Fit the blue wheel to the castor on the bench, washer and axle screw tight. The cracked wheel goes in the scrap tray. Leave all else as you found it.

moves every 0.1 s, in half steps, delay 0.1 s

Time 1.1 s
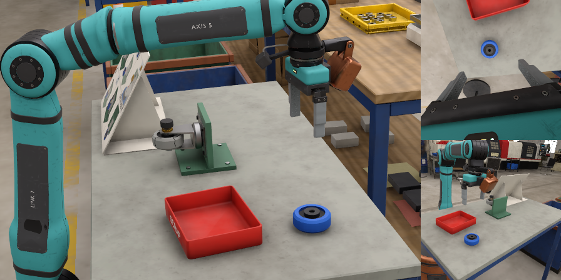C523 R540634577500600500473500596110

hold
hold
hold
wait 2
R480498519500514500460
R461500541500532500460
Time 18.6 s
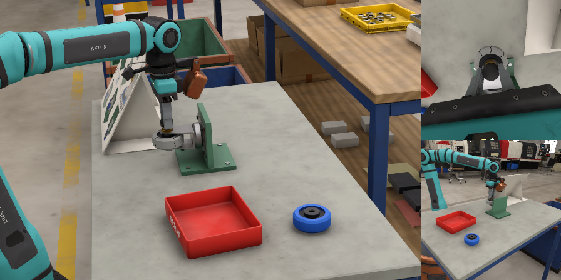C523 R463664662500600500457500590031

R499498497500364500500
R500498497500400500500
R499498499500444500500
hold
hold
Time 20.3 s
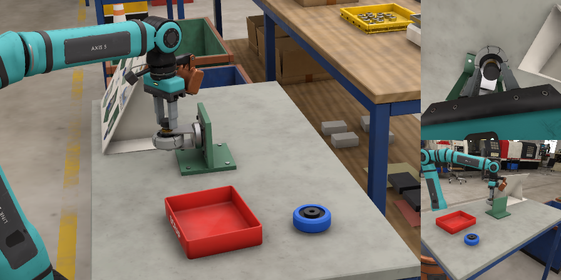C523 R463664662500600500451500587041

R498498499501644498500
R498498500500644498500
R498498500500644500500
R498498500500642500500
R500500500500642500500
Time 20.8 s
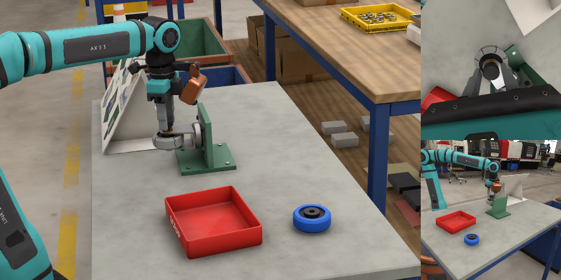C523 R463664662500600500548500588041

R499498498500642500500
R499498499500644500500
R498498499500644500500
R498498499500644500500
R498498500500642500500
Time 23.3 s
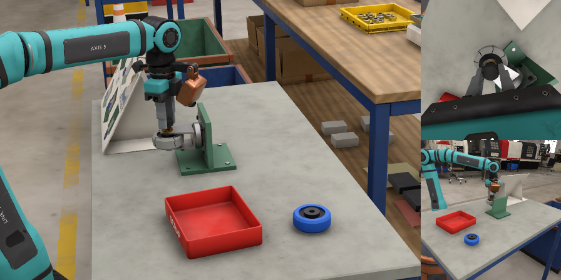C523 R463664662500600500526500597031

R499498498500358500500
R498498498500358500500
R498498498500356500500
R499498497500356500500
R499498497500380500500
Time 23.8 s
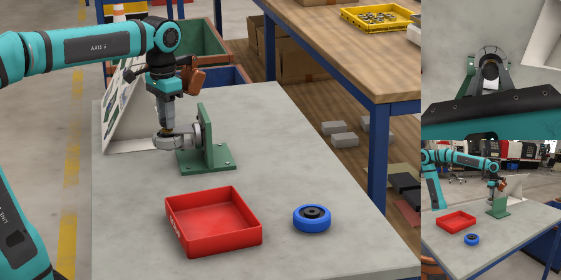C523 R463664662500600500432500573031

R499498499500424500500
hold
hold
hold
hold
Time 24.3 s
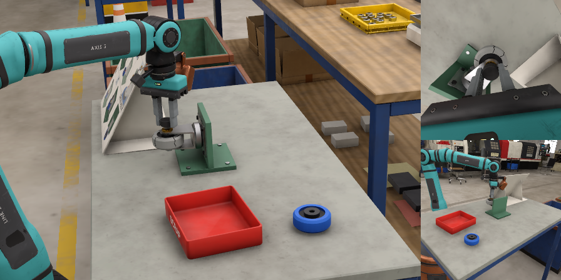C523 R463664662500600500412500547031

R499498498500500500510
hold
hold
hold
R497498499500508500500
R497498499500544500500
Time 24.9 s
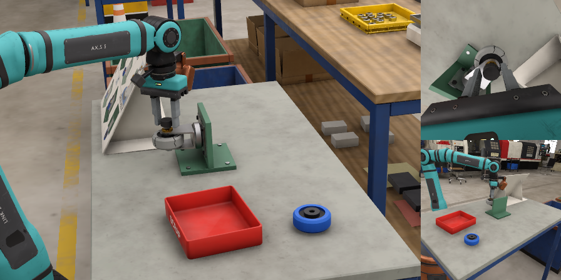C523 R463664662500600500412500548041

R499498498500588500500
R499498498500622500500
R499498498499638498500
R498498499498642499500
R498498499498644499500
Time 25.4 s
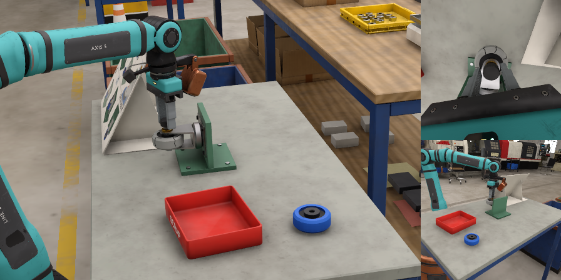C523 R463664662500600500469500595041

R498498499500644500500
R498498500500644500500
R498498500500642500500
R497498499499642498500
R497498499499642498500
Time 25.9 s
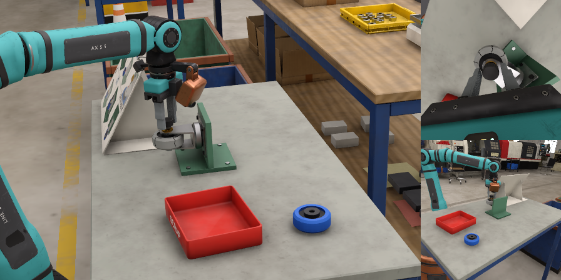C523 R463664662500600500564500576041

R499498498500644500500
R498498499500644500500
R498498499500644500500
R498498499500642500500
R498498500500634500500
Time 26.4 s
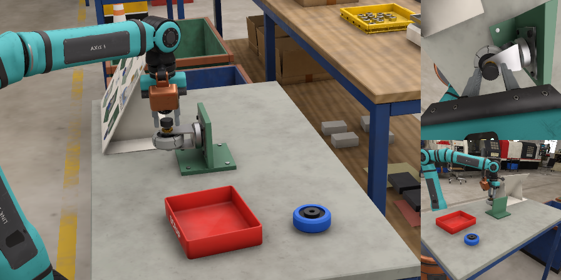C523 R463664662500600500599500486041

R498498500500598500500
hold
hold
R499498498500504500460
hold
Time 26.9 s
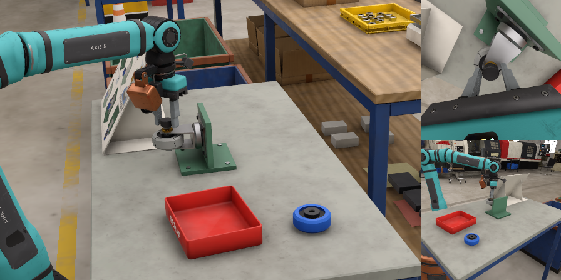C523 R463664662500600500584500446041

hold
hold
R499498498500492500500
R499498498500456500500
R499498498500412500500
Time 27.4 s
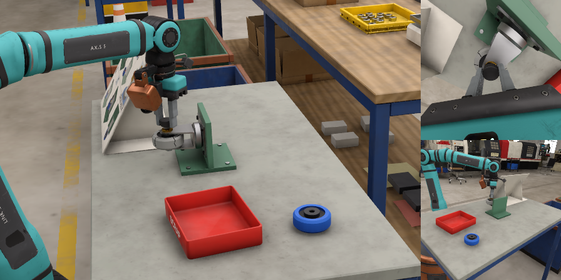C523 R463664662500600500587500450031

R499498498500376500500
R499498498500360500500
R500498498500356500500
R500498498500356500500
R498498498500356500500
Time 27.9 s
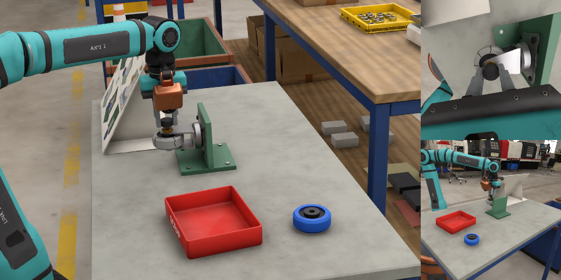C523 R463664662500600500592500538031

R499498497500356500500
R499498497500354500500
R499498499500354500500
R499498498500354500500
R499498498500356500500
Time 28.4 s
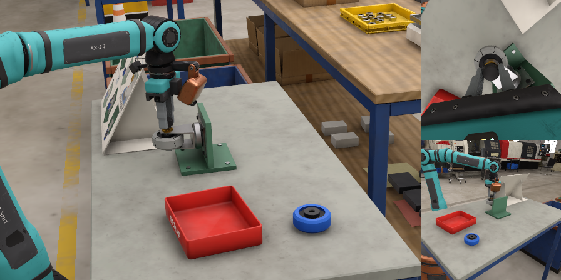C523 R463664662500600500516500599031

R500498498500356500500
R500498498500356500500
R500498498500356500500
R499498497500362500500
R500498497500400500500
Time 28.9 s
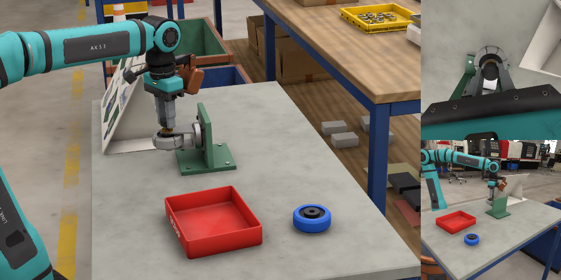C523 R463663662500600500426500567031

R499498499500444500500
hold
hold
hold
hold
R499498498500500500510
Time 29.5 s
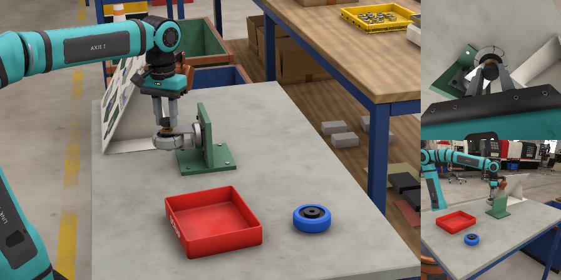C523 R463663662500600500412500547031

hold
hold
hold
R497498499500524500500
R499498498500566500500
R499498498500608500500
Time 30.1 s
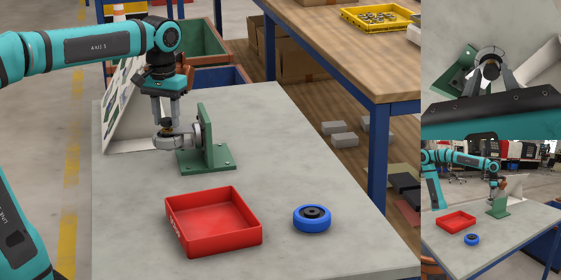C523 R463663662500600500415500552041

R499498498499632498500
R497498500499640499500
R497498500498642499500
R498498499500644500500
R498498500500644500500
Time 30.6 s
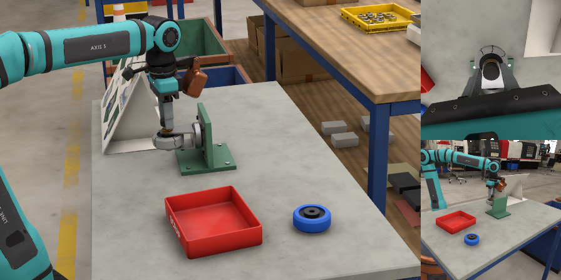C523 R463663662500600500489500599041

R498498500500644500500
R498498500500642500500
R497498499500642500500
R499498498500642500500
R499498499500644500500
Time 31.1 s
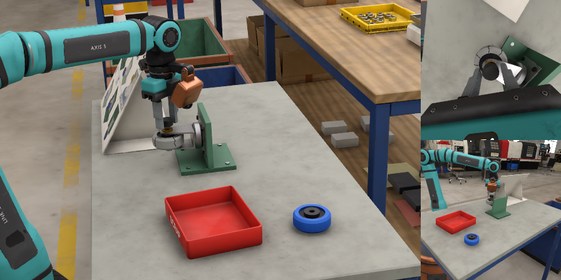C523 R463663662500600500584500554041

R498498499500644500500
R498498499500644500500
R498498500500642500500
R498498500500618500500
R500500500500576500500
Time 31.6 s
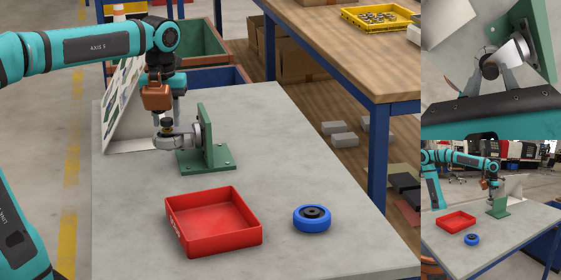C523 R463663662500600500594500467041

hold
R499498498
R497498499500502500460
hold
R499498498
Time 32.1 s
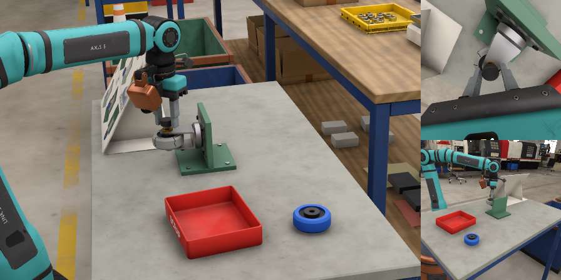C523 R463664662500600500584500445031

hold
R499498498500474500500
R499498498500432500500
R499498498500390500500
R499498498500368500500
R499498498500360500500
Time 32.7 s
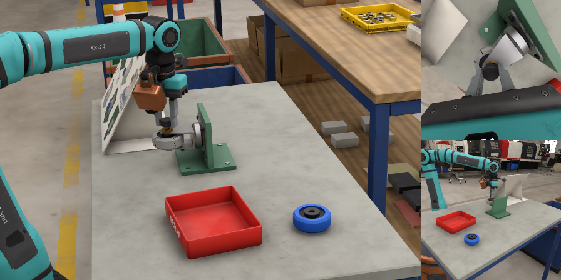C523 R463664662500600500598500481031

R500498498500358500500
R500498498500356500500
R499498497500356500500
R499498497500356500500
R500498497500358500500
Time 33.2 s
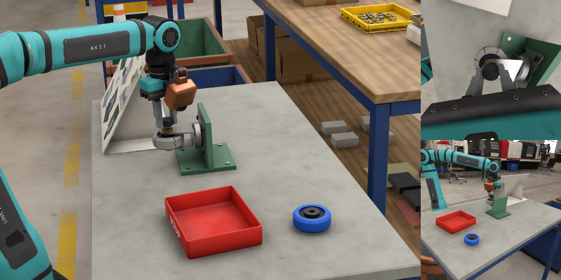C523 R463663662500600500569500572031

R499498498500358500500
R499498498500358500500
R499498498500356500500
R500498498500356500500
R500498498500356500500
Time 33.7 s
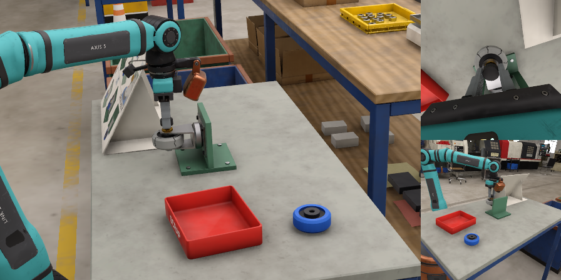C523 R463663662500600500476500597031

R501498498500358500500
R499498497500382500500
R499498499500424500500
hold
R499498498
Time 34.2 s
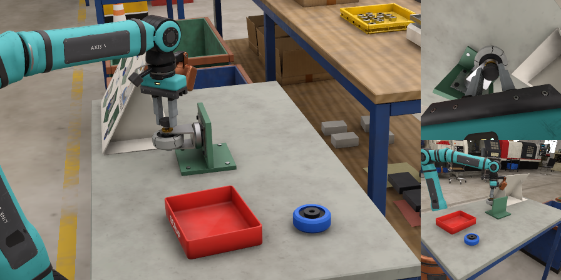C523 R463663662500600500413500549031

hold
hold
R499498498500500500510
hold
hold
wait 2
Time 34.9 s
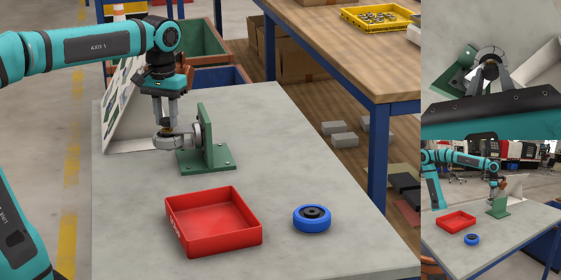C523 R463663662500600500412500547041

hold
R497498499500508500500
R497498499500544500500
R499498498500588500500
R499498498500624500500
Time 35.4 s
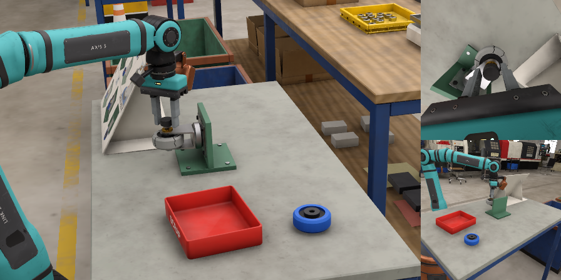C523 R463663662499600500417500556041

R500498500499638498500
R497498500500642497500
R497498501499642497500
R498498499501644498500
R498498500500644500500
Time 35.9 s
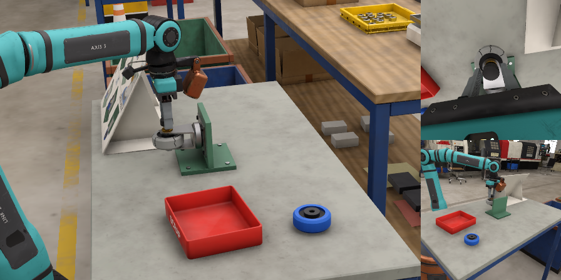C523 R463663662500600500499500600041

R498498498500644500500
R498498499500642500500
R499498498500642500500
R499498498500642500500
R498498499500644500500
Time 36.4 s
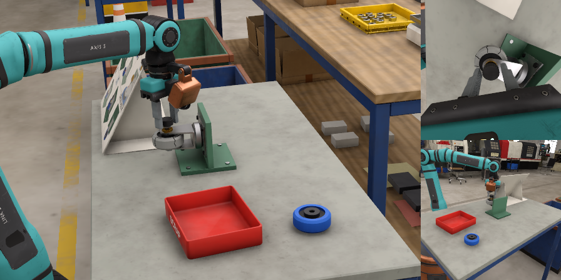C523 R463663662500600500584500554041

R498498499500644500500
R498498499500644500500
R498498500500636500500
R498498500500598500500
hold
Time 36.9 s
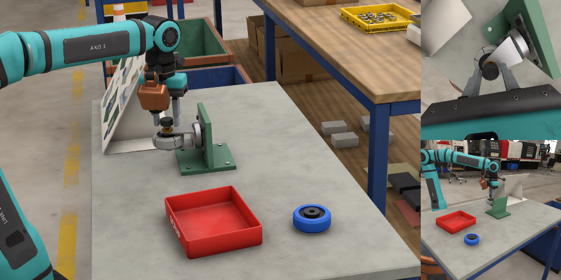C523 R463663662500600500591500459041

hold
R499498498500504500460
hold
R499498498
hold
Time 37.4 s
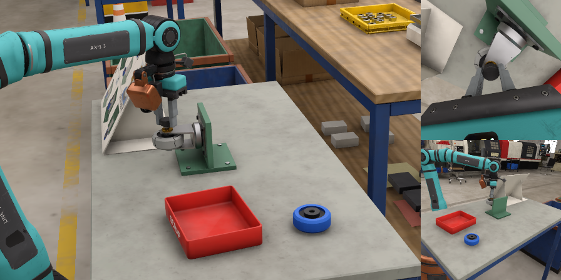C523 R463663662500600500584500446031

R499498498500492500500
R499498498500454500500
R499498498500412500500
R499498498500376500500
R499498498500362500500
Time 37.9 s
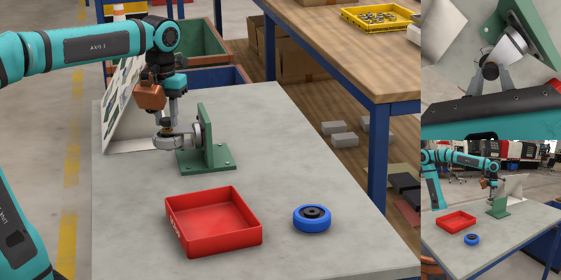C523 R463663662500600500598500480031

R500498498500358500500
R500498498500356500500
R498498498500356500500
R499498497500356500500
R498498499500356500500
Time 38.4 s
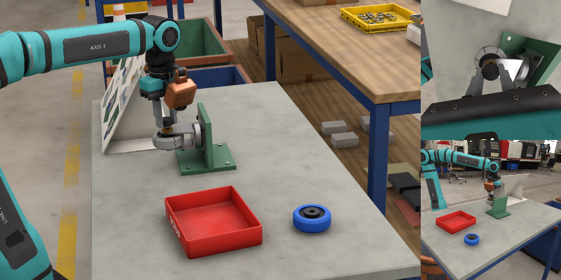C523 R463663662500600500569500572031

R499498499500356500500
R499498498500356500500
R499498498500358500500
R500498498500358500500
R500498498500358500500
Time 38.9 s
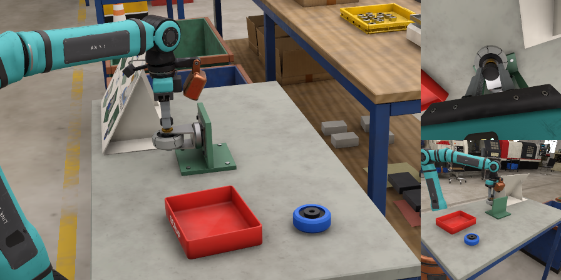C523 R463663662500600500476500597031

R499498498500356500500
R499498497500364500500
R498498499500402500500
R499498499500446500500
hold
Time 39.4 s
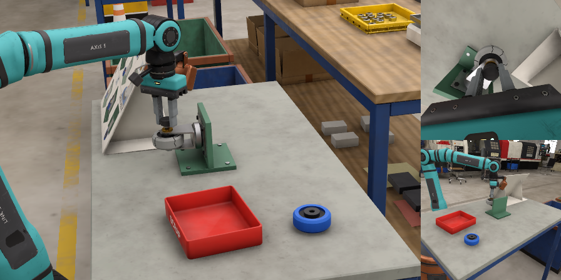C523 R463663662500600500413500549031

hold
hold
hold
R499498498500500500510
hold
hold
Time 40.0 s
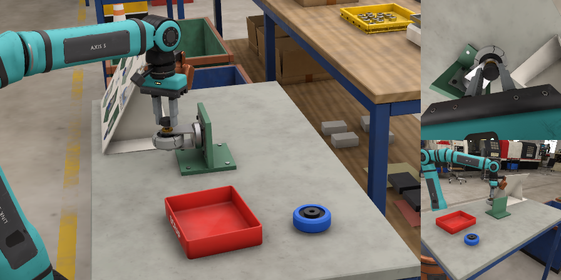C523 R463663662500600500412500547041

hold
R497498499500524500500
R497498499500568500500
R499498498500608500500
R499498498499634498500
R499498499499640499500
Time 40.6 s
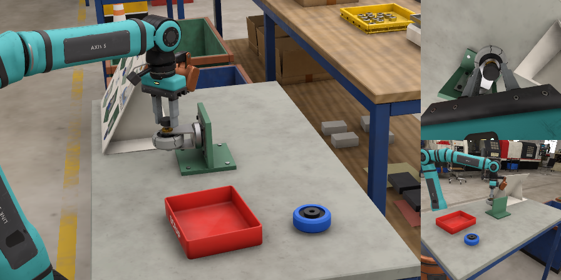C523 R463663662500600500435500576041

R498498499498642499500
R498498499500642500500
R498498500500644500500
R498498500500644500500
R498498500500644500500
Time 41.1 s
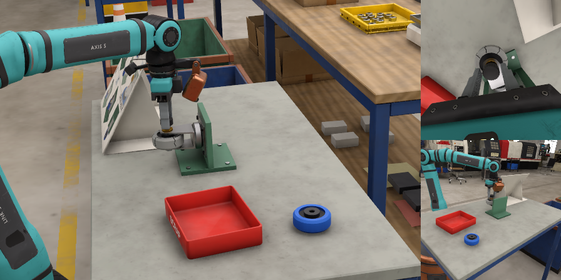C523 R463663662500600500529500596041

R498498501500642500500
R497498499500642500500
R499498499500642500500
R498498499500644500500
R498498499500644500500
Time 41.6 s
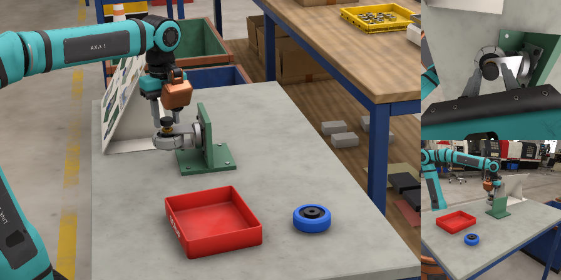C523 R463663662500600500596500526041

R498498500500644500500
R498498498498618500500
R500498498498576500500
hold
hold
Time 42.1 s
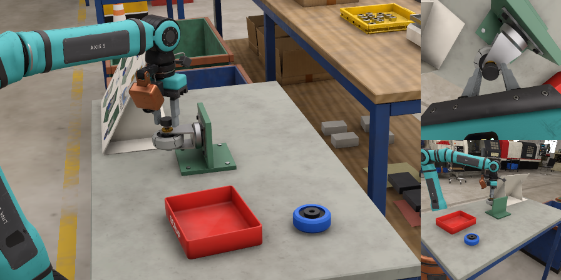C523 R463663662500600499584500446041

R497498499500502500460
hold
hold
hold
R499498498502474499500
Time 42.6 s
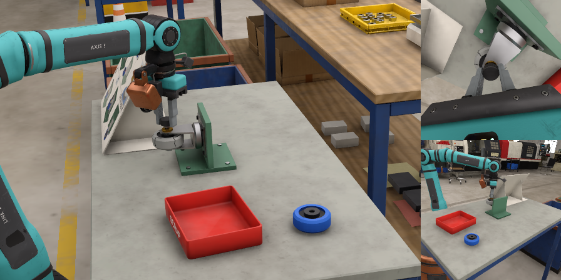C523 R463663662500600499584500445031

R499498498500432500500
R499496498500390500500
R499496498500368500500
R499496498500360500500
R500496498500358500500
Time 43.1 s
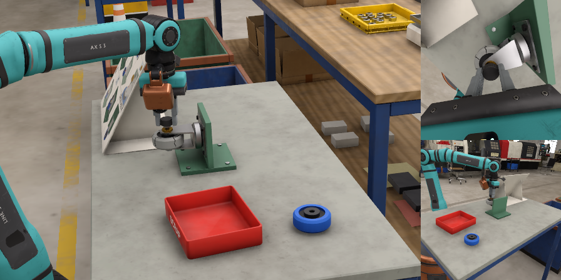C523 R463663662500600500600500510031

R500496498500356500500
R499496497500356500500
R498496499500356500500
R498496499500358500500
R499494498500358500500
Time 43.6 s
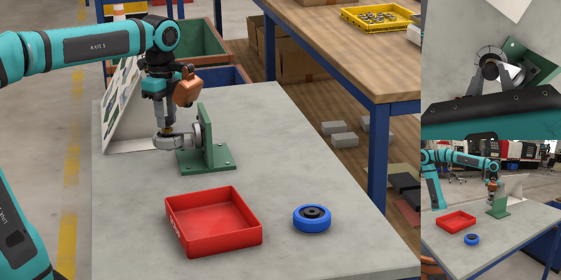C523 R463663662500600500544500590031

R499494498500358500500
R499494498500356500500
R500494498500356500500
R498494498500356500500
R499494497500358500500
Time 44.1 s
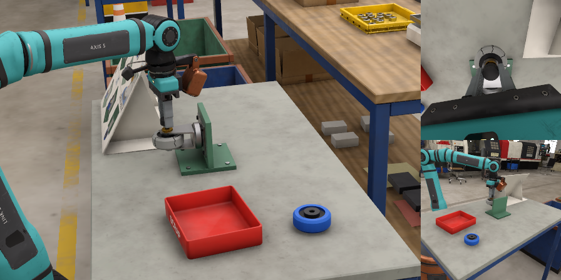C523 R463663662500600500448500585031

R498496499500382500500
R499496499500424500500
hold
hold
hold
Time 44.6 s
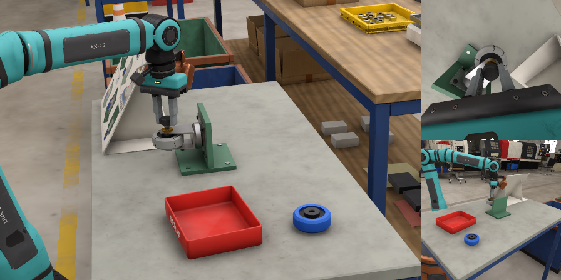C523 R463662662500600500412500547031

hold
R499500498
R499502498500500500513
hold
hold
R497500499
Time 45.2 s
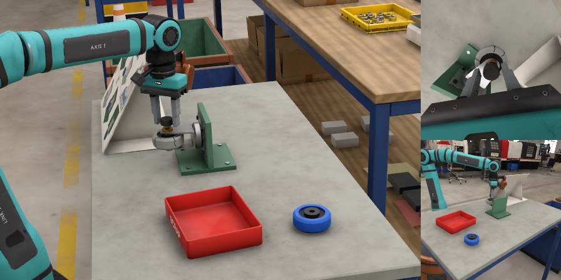C523 R463663662500600500412500547044

R497500499500508500500
R497498499500544500500
R497498499500588500500
R498498501500624500500
R497498500500638500500
R498498499500642500500
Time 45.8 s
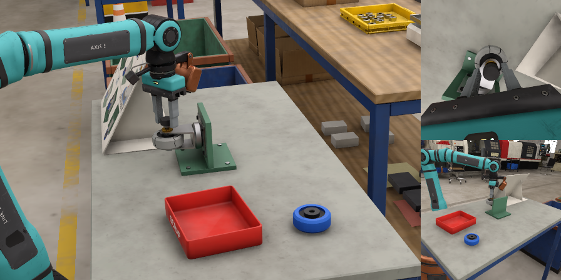C523 R463663662500600500443500582044

R498498499498642499500
R498498499498644499500
R498498500498644500500
R498498500500644500500
R499498498500642500500
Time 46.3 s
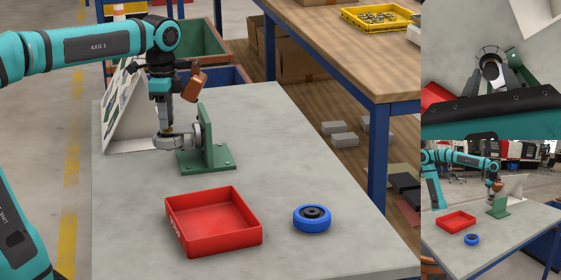C523 R463663662500600500539500592044

R499498498500642500500
R499498498500642500500
R497498500500644500500
R498498499500644500500
R498498499500642500500
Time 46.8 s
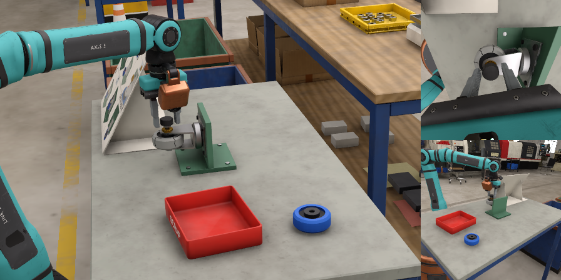C523 R463663662500600500599500516044

R498498500502634500500
R498498500514598496500
R500498500525556487500
R500498500534520480500
R500498500539504476500
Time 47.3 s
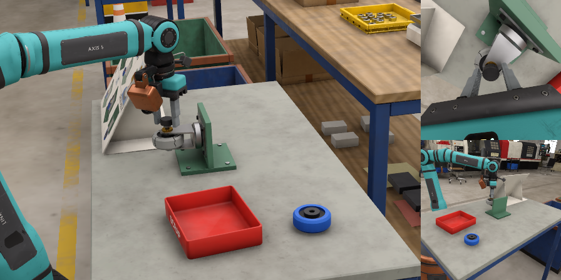C523 R463663662505600507584500446044

R499498503539500475500
R501498502540498474500
R500498500539500472500
R500496500540500474500
R498496501540500474500
